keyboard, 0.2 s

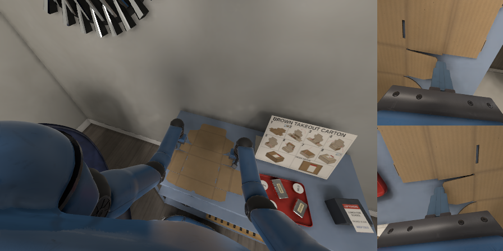R 286 875 385, 1 100 0, -94 1 34, 0. L -65 873 512, -1 100 0, -94 -1 34, 0. Base. Head 20 52. Camera 1701, 0 79 62, 100 0 0

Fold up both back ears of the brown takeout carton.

R> a5 r14 w3 L> d6 r15 s1
